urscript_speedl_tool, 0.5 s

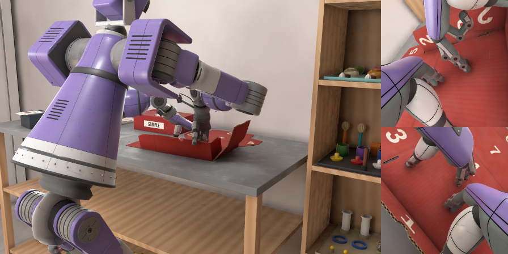R 29 393 1445, -9 91 -41, 19 42 89, 96, tips 14 -22 119, 24 106 124, 6 105 124, -10 40 66. L -16 419 1554, 3 100 2, -99 4 -10, 96, tips 15 11 123, 21 -106 124, 4 -106 125, -13 -107 122. Base. Camera 433, 0 21 98, 100 -1 0

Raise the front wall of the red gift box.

speedl(in_tool([-0.001, 0.002, 0.005, 0.02, 0.01, 0.00]), a=5) # right
rq_move(4) # right
set_thumb([0.002, 0.023, 0.001]) # right
set_index([0.000, 0.000, 0.000]) # right
set_middle([0.002, 0.003, 0.002]) # right
set_ring([0.000, 0.000, 0.000]) # right
speedl(in_tool([-0.020, 0.039, -0.164, 0.00, 0.00, 0.00]), a=5) # left
rq_move(8) # left
set_thumb([-0.016, 0.028, -0.006]) # left
set_index([0.000, 0.000, 0.000]) # left
set_middle([-0.002, -0.011, 0.000]) # left
set_ring([0.000, 0.000, 0.000]) # left
set_base([0.000, 0.000, 0.000])
